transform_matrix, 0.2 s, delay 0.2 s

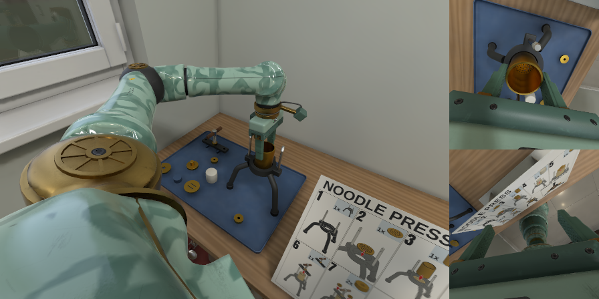R 457 2 1227, 0 0 -100, 0 -100 0, 110. L 429 428 1051, 3 -9 -100, -93 -38 0, 56. Base. Camera 86 74 1456, 38 66 -64, 87 -50 0
right matrix: 1.000 0.000 -0.001 0.457 0.000 -1.000 -0.001 0.002 -0.001 0.001 -1.000 1.227; gripper: 0.110
left matrix: 0.378 -0.925 0.034 0.429 -0.921 -0.380 -0.087 0.428 0.094 0.001 -0.996 1.051; gripper: 0.056
base: 0.000 0.000 0.000

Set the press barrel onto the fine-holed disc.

right matrix: 1.000 0.001 -0.001 0.457 0.001 -1.000 0.000 0.002 -0.001 0.000 -1.000 1.227
left matrix: 0.378 -0.925 0.033 0.428 -0.921 -0.379 -0.087 0.428 0.094 0.002 -0.996 1.050; gripper: 0.066
